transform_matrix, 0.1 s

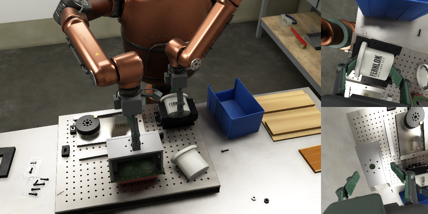R 690 -248 222, 0 0 -100, -100 0 0, 109. L 429 -34 79, 0 1 -100, 100 -3 0, 100. Camera 1491 -318 1061, -73 15 -67, 21 98 -1
right matrix: -0.001 -1.000 0.000 0.690 -1.000 0.001 0.000 -0.248 0.000 0.000 -1.000 0.222; gripper: 0.109
left matrix: 0.025 1.000 -0.003 0.429 1.000 -0.025 0.008 -0.034 0.007 -0.003 -1.000 0.079; gripper: 0.100

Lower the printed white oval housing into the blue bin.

right matrix: 0.030 -1.000 -0.005 0.691 -1.000 -0.030 0.001 -0.231 -0.001 0.005 -1.000 0.223; gripper: 0.122
left matrix: 0.025 1.000 0.000 0.429 1.000 -0.025 0.006 -0.034 0.006 0.000 -1.000 0.090; gripper: 0.086
